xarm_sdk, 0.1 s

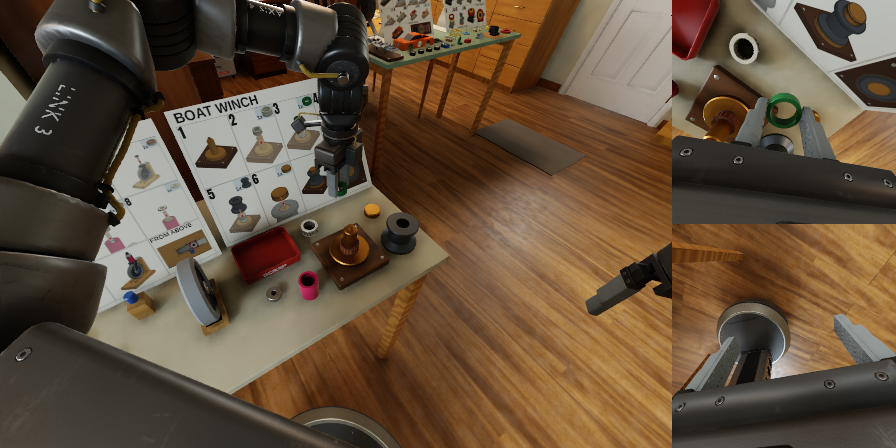R 392 -324 939, 0 0 -100, 0 -100 0, 110. L 578 164 892, -1 0 -100, 97 -24 -1, 38. Base. Head 18 48. Camera 125 24 1288, 64 21 -74, 31 -95 0
right.set_servo_cartesian([392.0, -324.3, 939.3, 180.0, 0.0, 0.0])
right.set_gripper_position(850)
left.set_servo_cartesian([577.6, 164.1, 891.7, -179.5, 0.1, 76.1])
left.set_gripper_position(292)
base.move(0.0, 0.0, 0.0)
head.move(18.0, 48.0)

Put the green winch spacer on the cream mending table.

right.set_servo_cartesian([391.9, -324.4, 939.3, 180.0, 0.0, 0.0])
left.set_servo_cartesian([583.9, 167.4, 837.7, -180.0, 0.0, 76.0])
left.set_gripper_position(0)
head.move(17.9, 48.0)
